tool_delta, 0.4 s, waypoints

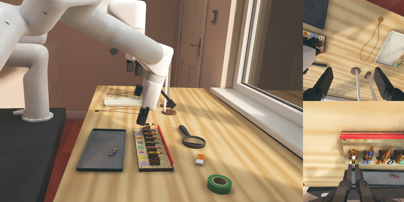R -18 330 924, -24 97 -3, 12 0 -99, 8. L -64 181 1099, 0 100 0, -42 0 91, 89. Camera 392, 1 27 96, 100 -5 0

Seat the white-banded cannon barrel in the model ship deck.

R502500503501500500492 L500500500
